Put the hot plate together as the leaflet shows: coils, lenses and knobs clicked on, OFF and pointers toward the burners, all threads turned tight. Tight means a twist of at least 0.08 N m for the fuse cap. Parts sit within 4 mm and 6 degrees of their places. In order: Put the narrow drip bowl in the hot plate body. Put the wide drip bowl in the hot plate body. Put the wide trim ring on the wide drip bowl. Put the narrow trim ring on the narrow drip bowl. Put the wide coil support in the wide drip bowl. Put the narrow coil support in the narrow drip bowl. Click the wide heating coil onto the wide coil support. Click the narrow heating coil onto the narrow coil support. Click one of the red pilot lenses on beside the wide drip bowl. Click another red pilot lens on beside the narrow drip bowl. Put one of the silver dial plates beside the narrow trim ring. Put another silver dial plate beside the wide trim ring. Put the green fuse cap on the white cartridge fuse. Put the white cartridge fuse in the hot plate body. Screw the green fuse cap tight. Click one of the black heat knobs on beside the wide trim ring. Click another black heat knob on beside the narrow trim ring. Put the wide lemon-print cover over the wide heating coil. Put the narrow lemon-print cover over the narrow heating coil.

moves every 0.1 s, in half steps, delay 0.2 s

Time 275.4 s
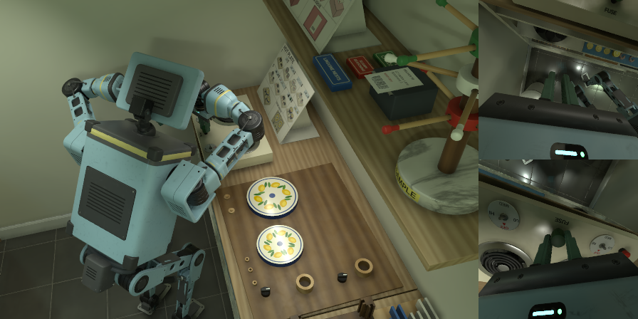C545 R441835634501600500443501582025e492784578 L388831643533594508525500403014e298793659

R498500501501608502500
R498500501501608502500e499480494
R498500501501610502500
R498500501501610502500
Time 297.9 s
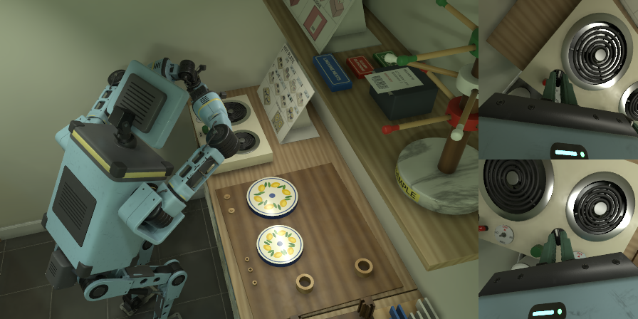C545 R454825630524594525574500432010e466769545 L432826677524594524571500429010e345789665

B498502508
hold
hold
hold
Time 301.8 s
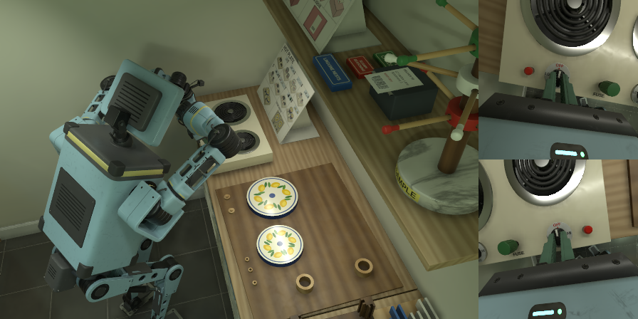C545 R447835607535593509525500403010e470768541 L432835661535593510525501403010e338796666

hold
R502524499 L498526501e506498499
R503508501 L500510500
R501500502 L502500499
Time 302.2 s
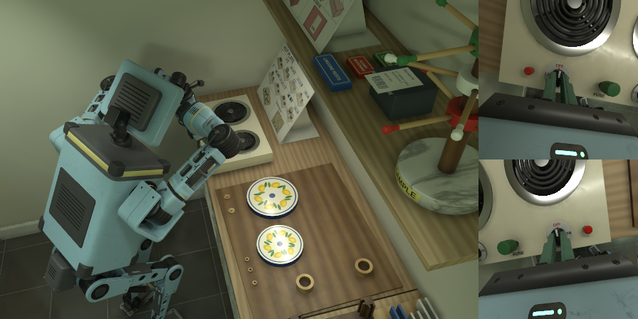C545 R447835607535593510525501403010e470768541 L432835661535593510525501403010e338796666

R501496502 L502496499
L500494500
R501494502
hold
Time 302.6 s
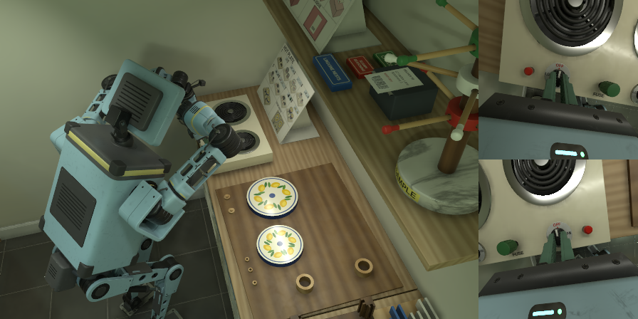C545 R447835607534594508525499403010e470768541 L432835661533594509525500403010e339795666

hold
R501498502498500501510 L500498500500500500510
L500500500
R500502500
R500500500 L500502500
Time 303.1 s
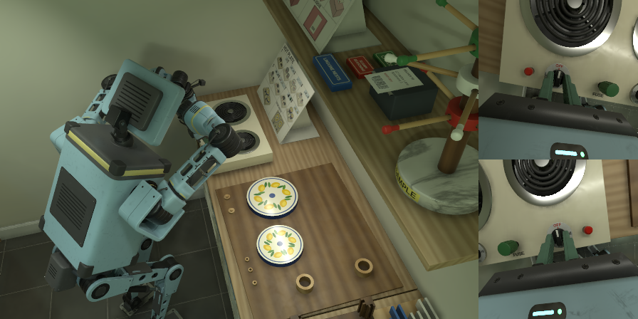C545 R447835608534594507525499403020e470768541 L432835661533594509525500403020e339795666

R500484500 L500486500
R503466498 L502470496
R518464487502500499500 L514466489501500497500
R537472476502498496500 L531472482
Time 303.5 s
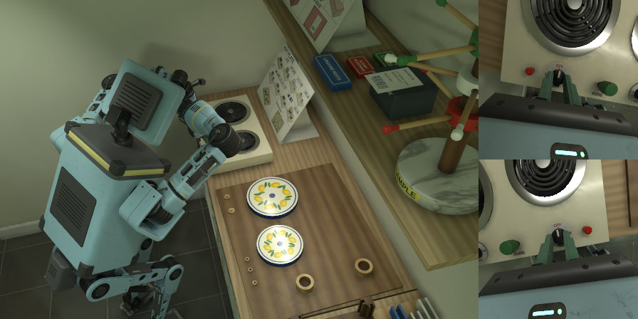C545 R448831607533594507525499403020e470767540 L432832661533594509525500403020e340793666

R563488460502498492500e527488444 L556488469503498493500
R581504449503500489500e542508433 L577504457503498489500
R586510444503500489500e551532430 L582512454503498489500
R580510447503500489500e542526431 L577510457503500489500
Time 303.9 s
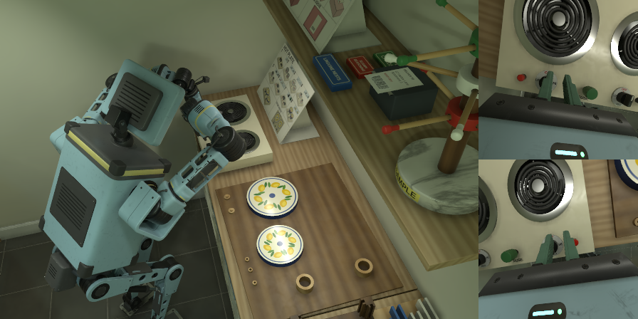C545 R459828600538592509526499403020e476766529 L443829655537592510526501403020e349792663

R562508459502500492500 L559508467502500492500
R540504474501500495500 L539504479500500493500
R521502488 L519502489
R507502496501500497500 L505502497502500499500
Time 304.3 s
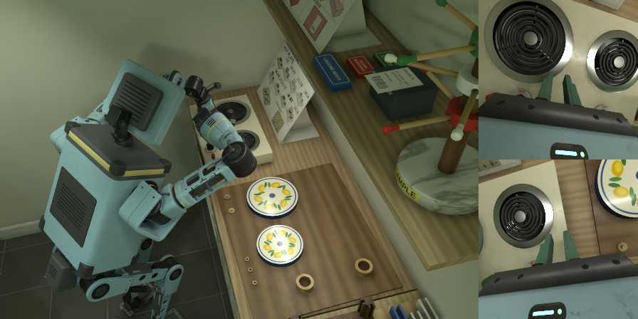C545 R473830590543590511526500403020e483770517 L456830647543590512526500403020e359793658

hold
R498500501500500500500 L500500500
B500500499
B499497490
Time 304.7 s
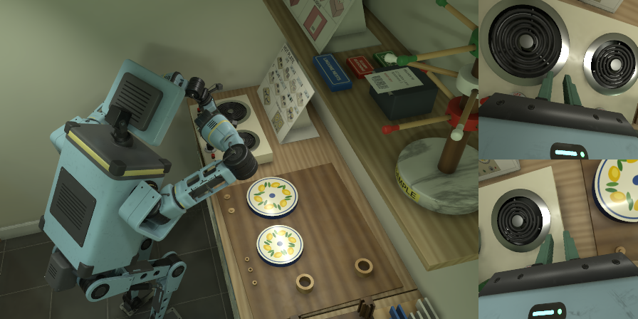C545 R474830590544589512526500404020e483770516 L457831647543589512526501403020e360793658

B497493474
B494488457
L501498495500500500500 B493484444
B492482437
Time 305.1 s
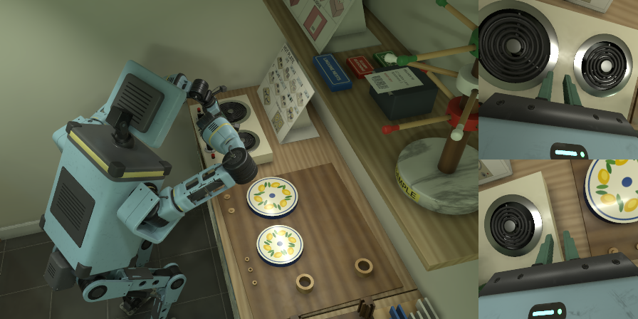C545 R479830579545589508519499402020e483770504 L466831637544589509519500402020e370793654

B492482437
B493484444
B495488457
B497493474
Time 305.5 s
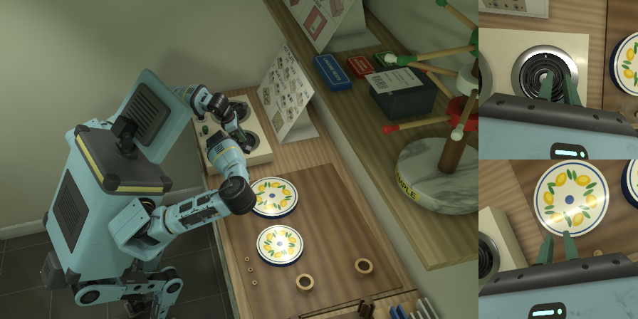C545 R489830546545589500501500400020e479770472 L487830605545589501501501400020e396793640

hold
hold
hold
hold
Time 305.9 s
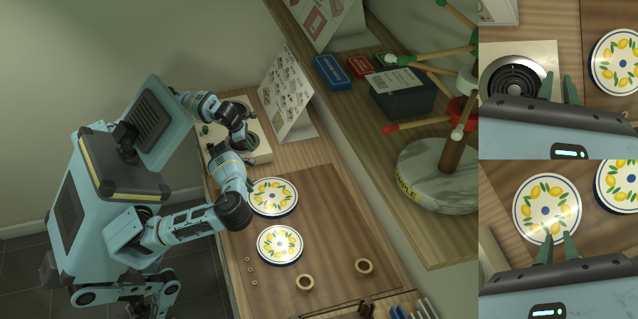C545 R490830538545589498497500400020e478770464 L491830597545589499497501400020e402793636

hold
hold
R500500500
hold
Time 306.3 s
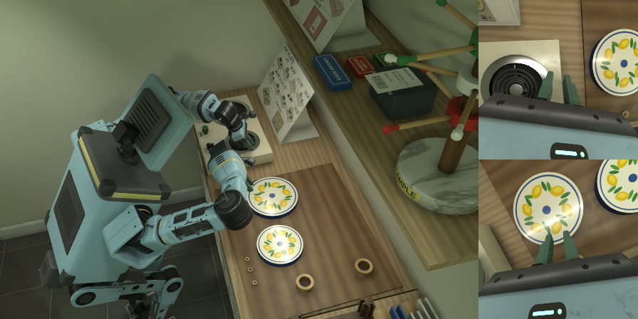C545 R490830538545589498497499400020e478770465 L491830597545589499497500400020e402793636

hold
R519508477501500497480 L518508480500500496480
R540518453500500493500 L539518460500500493500
R560526429500498488500 L559528439499498491500
R570530419499498487500e497526416 L569532429499498487500
R569532420500498488500e491526419 L564534432499498487500
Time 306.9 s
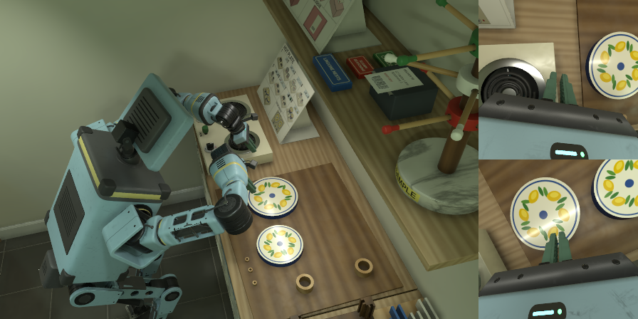C545 R496832532548588498497500400000e478773455 L497833592548588499497500400000e407795630

R559532430500498488500 L555534444500498488500
R536540455 L535538465
R517542478 L516540484500500496500
R506526494 L505526497
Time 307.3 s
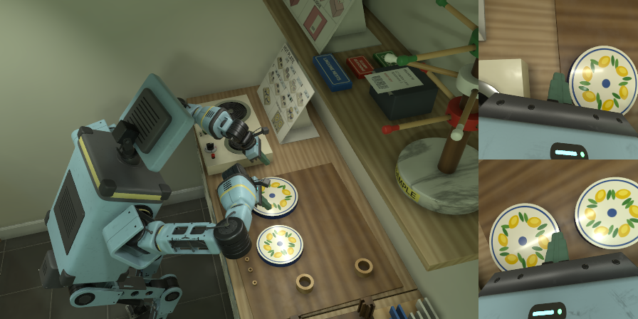C545 R509840515555583499499500400000e477780441 L510840578555584499498500400000e415800619

hold
hold
R500500500
hold
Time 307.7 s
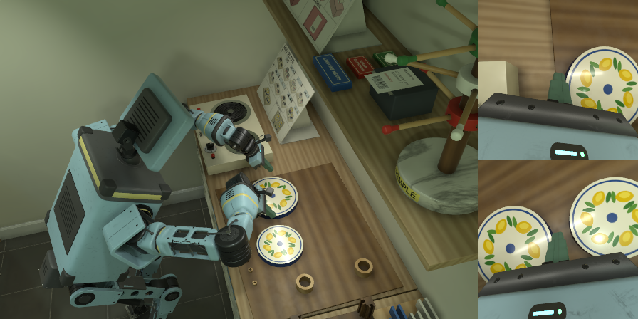C545 R510844514556583499499500400000e477782440 L511845577556583499498500400000e416802618

hold
hold
R501516502 L502514496
R505532504501502497500 L506530494501500502500
R504538502 L504536495
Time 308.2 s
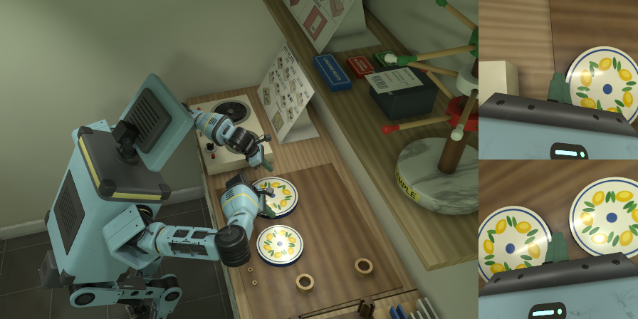C545 R510846514556583499499500400000e477782441 L511845577556583499498500400000e416802618

R503532501500500500500 L501530497
R499522503e503504505 L501520497
R500514507e503500510 L501514495
R501508509e503500510 L499506491
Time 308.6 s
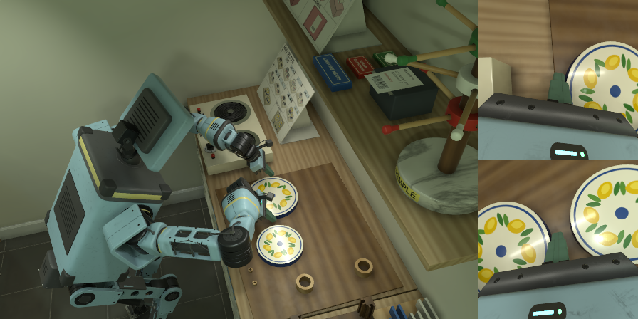C545 R511852515556583499498500400000e479785442 L512852576555583499498500400000e416805617

R499504510e503502510 L498502489
R500502512e503496512 L500500488
R499502514e503496512 L500500488
Re502500508 L499500487
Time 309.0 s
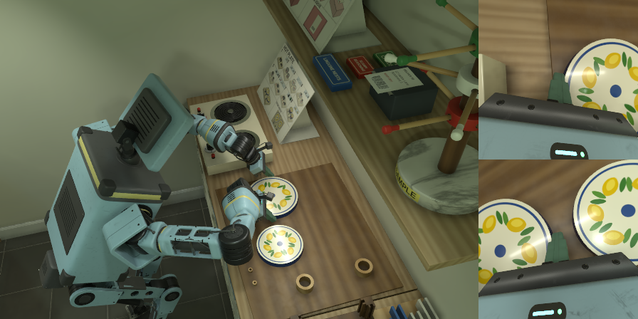C545 R511853516556583498497499400000e479785444 L512853575556583500499501400000e417806616

hold
L501500486497502499500
hold
hold
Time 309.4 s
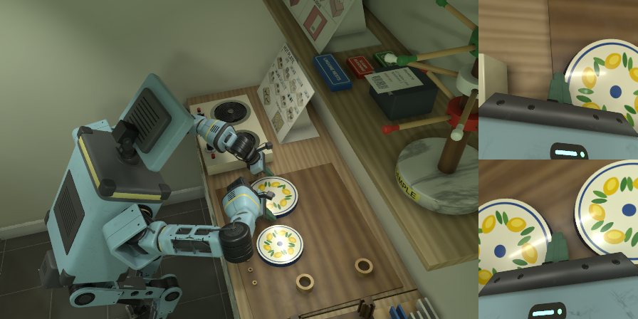C545 R511853517556583498497499400000e479784446 L512853576556583501500501400000e417805616

R501476509 L498474485
R501448513 L498446489
R502424527504494500500 L494422501497500499500
R501418541503490501500e493460516 L489418516497496499500
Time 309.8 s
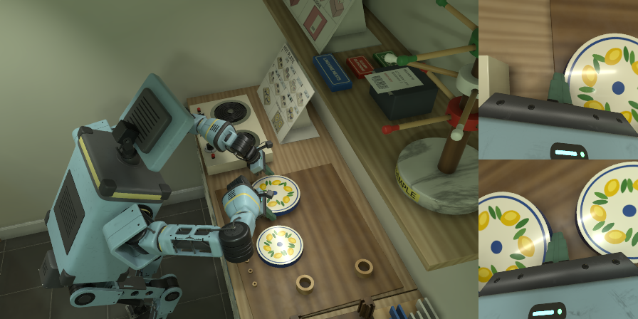C545 R511849517556583497497499400000e479783445 L512848576556583501500502400000e417803616

R502424557503488501500 L486424532497494499500
R500434574503488498500 L485436546497496499500
R498454587504488500500 L485454560497496499500
R497472597503488501500 L484470570497494499500
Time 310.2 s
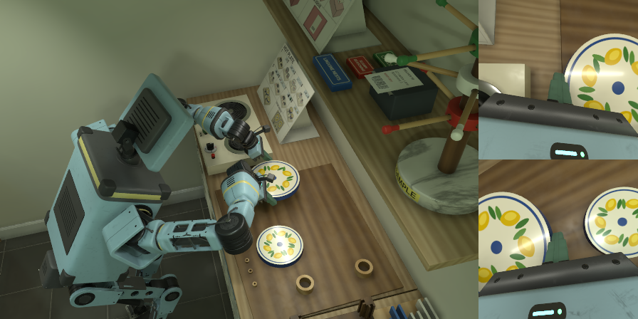C545 R512834526556583501502500400000e478776451 L509833585556583505506502400000e414795621

R498488602503488501500e503490584 L484486575498494501500
R497494604504488500500e502494585 L485494576498496501500e469494542
R495496605504488500500e499502584 L485496576497496499500
R494498604504488500500e495502585 L485496576497496499500
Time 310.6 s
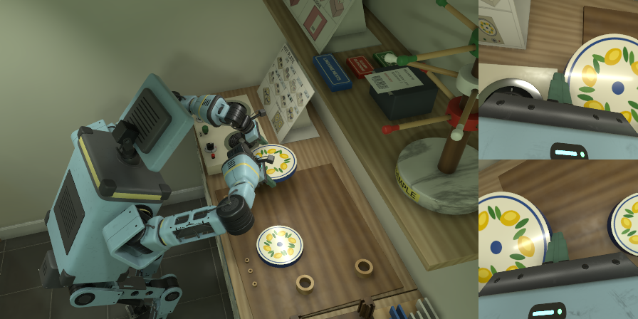C545 R513830545555583505509500400000e479774467 L506829603555583509512503401000e407794630

R494500604504488500500e492508584 L487498575497496499500
R494498604504488500500e488512586 L487496575497494499500
R492498605503488501500e484516586 L487498575497494499500
R492498605503488501500e478516585 L487498575497496499500
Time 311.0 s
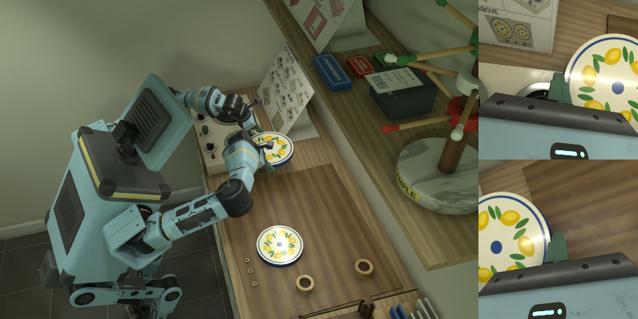C545 R513830565555583509514501401000e478775485 L503829623554583513518503402000e400794638

R492500605504488500500e474518585 L487498575497496499500
R492500600504488500500e470520583 L487498573497496499500
R491498582 L491498555497498499500
R490498562504492500500 L495498535497498499500
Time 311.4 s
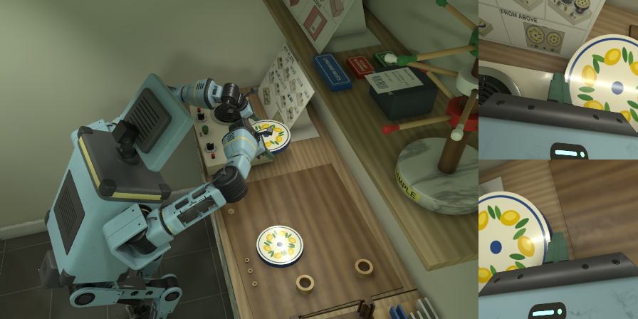C545 R513831585554583512520501402000e472779503 L499829642553583516523503403000e395795643

R492498537 L500498512
hold
hold
R494498510
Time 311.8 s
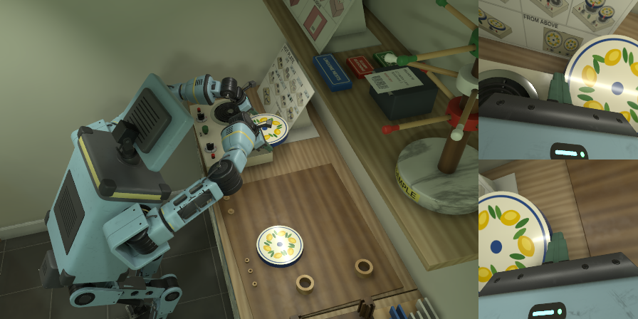C545 R513830592554583514522502403000e469781509 L498829648553583517526504403000e394795644

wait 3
B500500501
B500501503
B501502505
L503498486497504499500 B501502506
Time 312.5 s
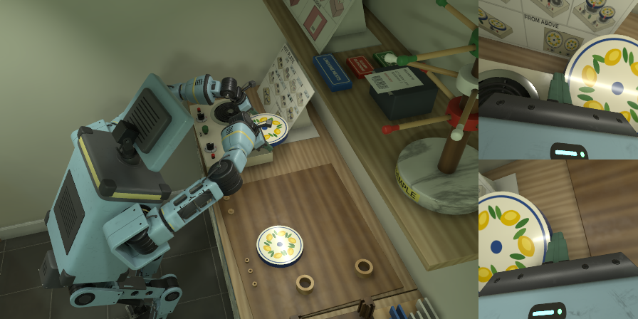C545 R513830592554583514523502403000e469781510 L497829649553583518526504404000e393795644

B501503508
B501503510
B502504511
B502505513
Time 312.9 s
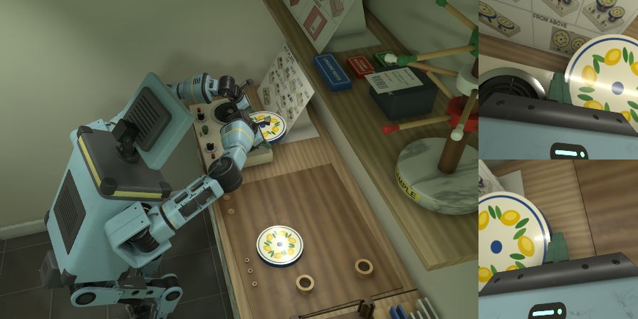C545 R510830597554583515525502403000e469781514 L494829654552583519528504404000e390795646

B502505514
B502505515
B502505516
B502506517
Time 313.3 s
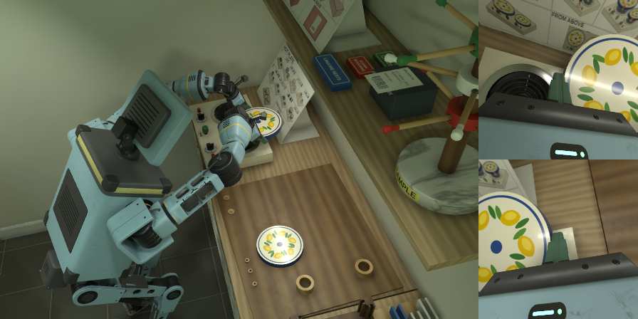C545 R507830606553583518529502404000e469781521 L488829662552583521532504405000e384795650

B502506517
B503506517
B503506517
B502506517
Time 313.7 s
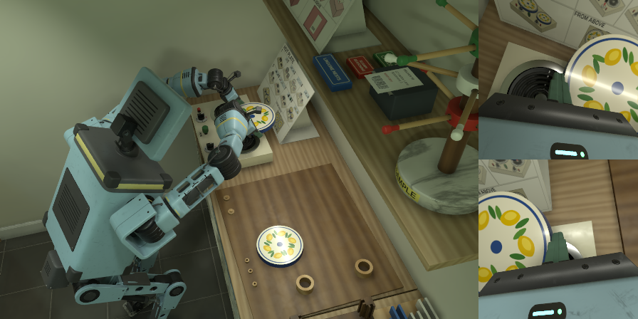C545 R501830617552583520534502406000e468781529 L480829671550583523537504407000e377795654

B502506517
B502506517
B502505516
B502505515
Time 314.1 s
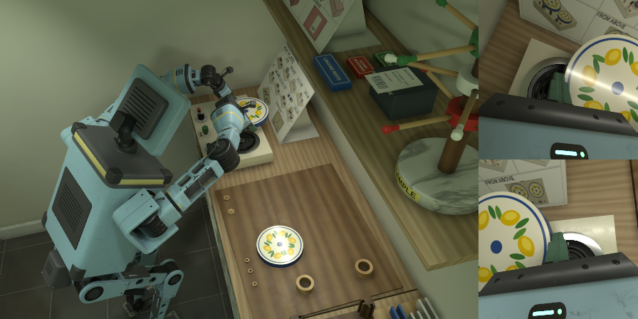C545 R495830627551583523539502408000e467781538 L471828680549583526542504409000e369795658

B502505514
B502504512
B502503511
B501503510
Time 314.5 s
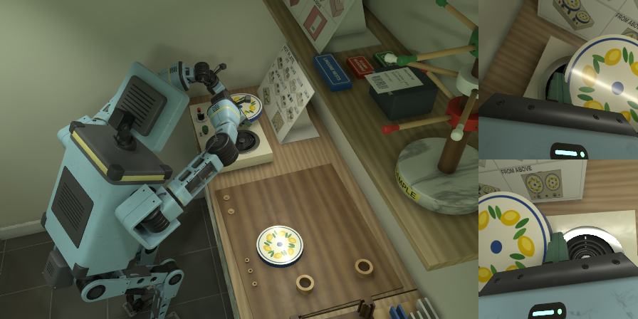C545 R490830635550583525543502410000e465781545 L464829687548583528545504411000e363795661

B501503508
B501502506
L508498486 B501502504
hold
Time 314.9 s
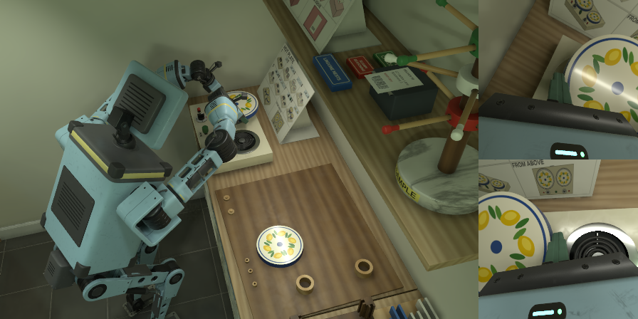C545 R487830640550583526545502411000e465781549 L459829691547583529548504412000e359795662

B500501502
B500501505
B501503509
B501503509
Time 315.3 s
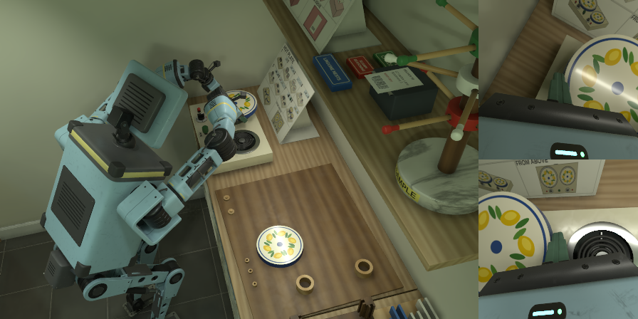C545 R486830641549583527546502411000e464781550 L457829693547583530549504413000e357795663

hold
hold
hold
hold
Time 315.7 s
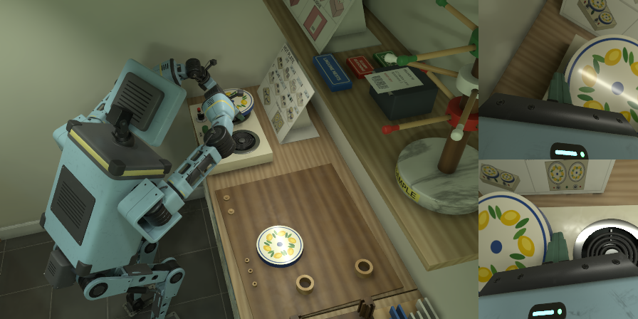C545 R483830644549583528547502412000e463781553 L454829695547583530550504413000e355795664

hold
hold
hold
R489512509 L507512489
R487524513 L505526492
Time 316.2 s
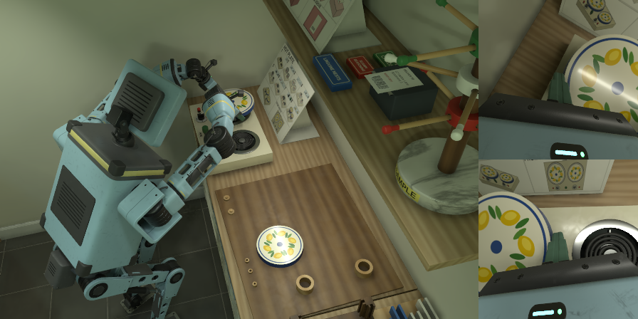C545 R484830644549583528547502412000e463781553 L454829695546583530550504413000e355795663

R488520512 L505522492
R492506510
hold
hold
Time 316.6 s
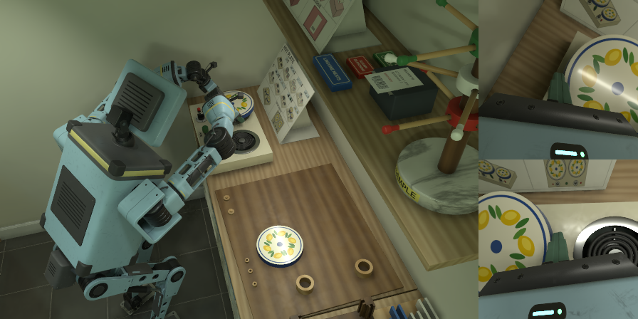C545 R483834645549583527547502412000e463783554 L454832696547583530550504413000e354797664

hold
hold
hold
R490504506501496497500 L504510484495504496500
R489512504498496497500 L503518482494504494500
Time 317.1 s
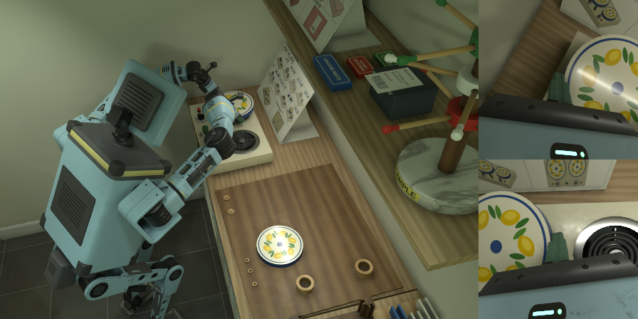C545 R483834645549583528547502412000e463783554 L454832696547583530550504413000e354797664

R487514505 L504522484
R490514506 L508516486
R490514506503498501500 L508516486
R491514508 L508514486
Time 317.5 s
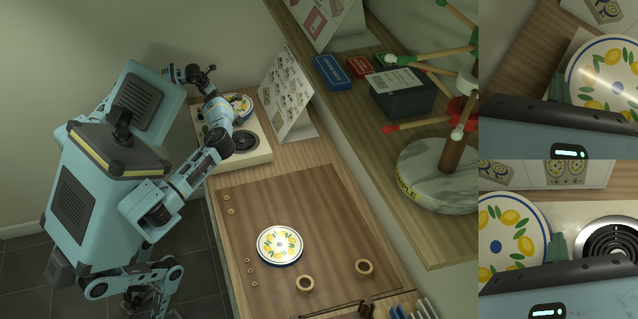C545 R483837644550582526547499412000e463784554 L453836695548583529550502413000e352799665

hold
hold
L509502488
hold
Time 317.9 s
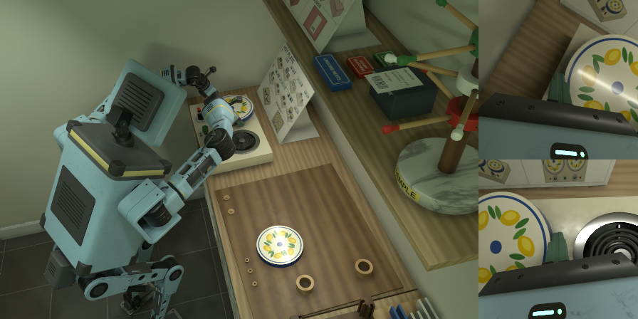C545 R483839644551582526547499412000e463785555 L453838695548583529550502413000e352800665

R492500507 L507502489
R497500502 L502500496
R501500497 L498500504
L498500504
R501498497 L499496503
R502484499 L500480500
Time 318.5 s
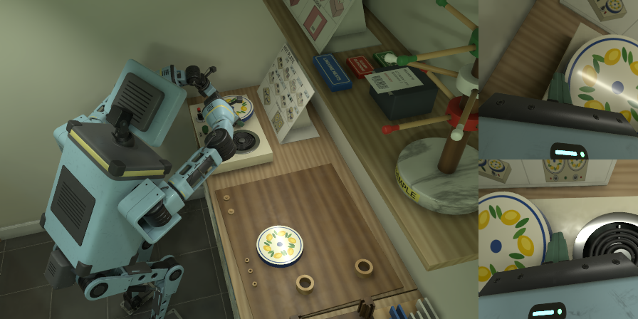C545 R483839644550582527548500412000e464785554 L453838696549583528549501413000e352800665

R502470499 L501462497
R502460496 L502456480500498500500
R505462488 L504464456500496500500
R514474461 L512480423500494500500
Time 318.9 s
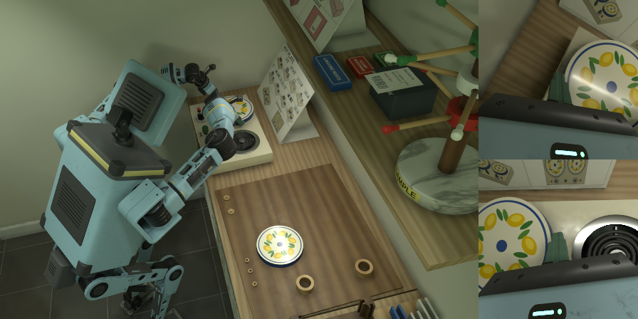C545 R483835644550582527548500412000e464782553 L453833695549583528549500413000e352798665

R526492434 L516498397500494500500
R533502418 L518506382500492500500
R535506414 L519506379500492500500
R534506412e546486417 L518508382500492500500e542486480
